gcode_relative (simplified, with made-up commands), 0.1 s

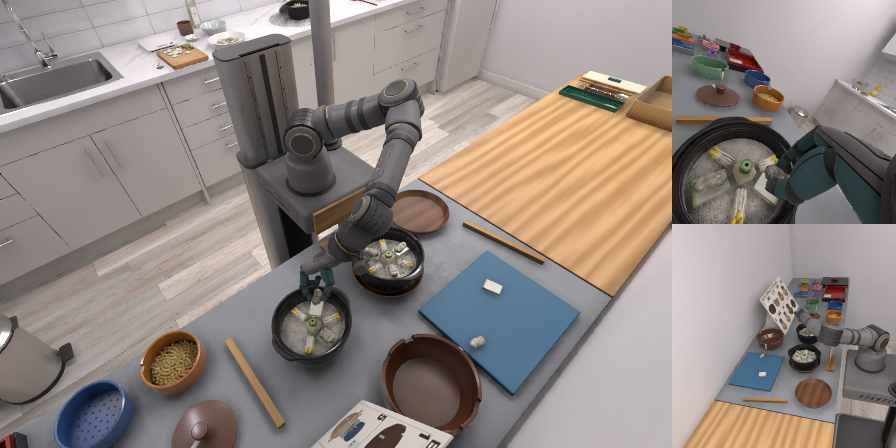R 401 -225 100, 24 -25 -94, -72 -69 0, 7, tips 12 25 104, 13 54 105, 6 37 59. Base. Camera 748 -409 727, -56 40 -72, 62 79 -5

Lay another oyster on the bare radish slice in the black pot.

G91 G1 X0.5 Y0.8 Z-6.8 A0.0 B0.0 C0.0 S0.0
